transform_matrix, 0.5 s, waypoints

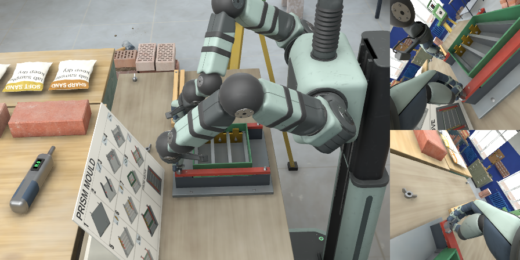R 452 -99 77, -1 -1 -100, 44 -90 0, 0, tips 4 43 98, 21 47 105, 6 49 104, -8 35 50. L 454 109 77, 2 -1 -100, -6 100 -1, 0, tips 27 -49 96, 20 -52 107, 4 -38 99, -9 -35 50. Base. Camera 347 1166 1065, 4 -78 -63, -100 -1 -5
right matrix: 0.896 0.444 -0.005 0.452 0.444 -0.896 -0.006 -0.099 -0.007 0.003 -1.000 0.077; gripper: 0.000; thumb: 0.004 0.043 0.098; index: 0.021 0.047 0.105; middle: 0.006 0.049 0.104; ring: -0.008 0.035 0.050
left matrix: -0.998 -0.057 0.022 0.454 -0.057 0.998 -0.011 0.109 -0.021 -0.012 -1.000 0.077; gripper: 0.000; thumb: 0.027 -0.049 0.096; index: 0.020 -0.052 0.107; middle: 0.004 -0.038 0.099; ring: -0.009 -0.035 0.050
base: 0.000 0.000 0.000

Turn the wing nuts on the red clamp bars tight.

right matrix: 0.726 0.688 -0.009 0.453 0.688 -0.726 0.000 -0.092 -0.007 -0.006 -1.000 0.102; gripper: 0.036; thumb: 0.021 0.008 0.105; index: 0.020 0.057 0.105; middle: 0.006 0.056 0.105; ring: -0.008 0.033 0.055
left matrix: -0.938 -0.345 0.005 0.452 -0.345 0.938 -0.005 0.115 -0.003 -0.006 -1.000 0.103; gripper: 0.042; thumb: 0.006 -0.006 0.104; index: 0.019 -0.058 0.105; middle: 0.005 -0.061 0.105; ring: -0.009 -0.034 0.055
base: 0.000 0.000 0.001
